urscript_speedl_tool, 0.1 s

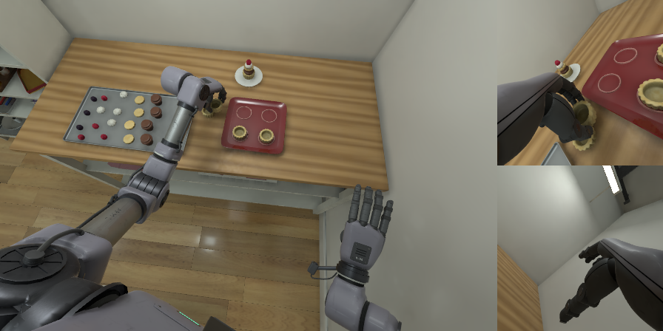R 272 521 91, 44 43 78, -7 -86 51, 96, tips 15 -12 123, 26 105 124, 5 106 125, -16 106 122, -40 102 103. L -125 658 509, 1 100 0, -60 0 -80, 46, tips 15 -15 124, 23 -76 125, 5 -76 125, -12 -42 57, -28 -39 52. Base. Camera 1524, 0 93 36, 100 0 0

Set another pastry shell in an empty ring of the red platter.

speedl(in_tool([0.000, 0.000, 0.000, 0.00, 0.00, 0.00]), a=5) # right
rq_move(0) # right
set_thumb([0.000, 0.000, 0.000]) # right
set_index([0.000, 0.000, 0.000]) # right
set_middle([0.000, 0.000, 0.000]) # right
set_ring([0.000, 0.000, 0.000]) # right
set_little([0.000, 0.000, 0.000]) # right
speedl(in_tool([0.203, -0.141, 0.007, 0.00, 0.00, 0.00]), a=5) # left
rq_move(173) # left
set_thumb([0.000, 0.000, 0.000]) # left
set_index([0.000, 0.000, 0.000]) # left
set_middle([0.000, 0.000, 0.000]) # left
set_ring([0.000, 0.000, 0.000]) # left
set_little([0.000, 0.000, 0.000]) # left
set_base([0.000, 0.000, 0.00])
